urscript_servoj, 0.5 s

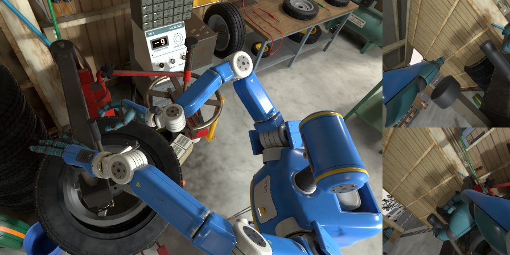R joints 126 66 -107 103 -137 59 -1, 722 -149 1523, 85 49 -20, 49 -87 -5, 55, tips 15 12 124, 21 82 126, 4 82 125. L joints 129 37 -114 58 101 -35 44, 783 9 1514, 46 -11 -88, -86 20 -47, 30, tips 55 -104 74, 27 -143 97, 4 -154 102. Torso joints 789. Base. Camera 518 329 2181, -9 -58 -81, -99 0 11
servoj([2.1936, 1.1446, -1.8736, 1.8006, -2.3946, 1.0265, -0.0146]) # right
rq_move(109) # right
set_thumb([0.015, 0.012, 0.124]) # right
set_index([0.021, 0.082, 0.126]) # right
set_middle([0.004, 0.082, 0.125]) # right
servoj([2.2526, 0.6478, -1.9816, 1.0202, 1.7542, -0.6182, 0.7628]) # left
rq_move(176) # left
set_thumb([0.055, -0.104, 0.074]) # left
set_index([0.027, -0.143, 0.097]) # left
set_middle([0.004, -0.154, 0.102]) # left
set_torso([0.789])
set_base([0.000, 0.000, 0.0000])

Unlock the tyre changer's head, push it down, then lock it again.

servoj([2.1504, 1.0644, -1.8644, 1.7066, -2.4088, 1.0064, -0.0042]) # right
rq_move(137) # right
set_thumb([0.015, 0.017, 0.124]) # right
set_index([0.021, 0.076, 0.126]) # right
set_middle([0.004, 0.077, 0.125]) # right
servoj([2.2506, 0.6474, -1.9806, 1.0172, 1.7557, -0.6181, 0.7599]) # left
rq_move(177) # left
set_index([0.026, -0.143, 0.097]) # left
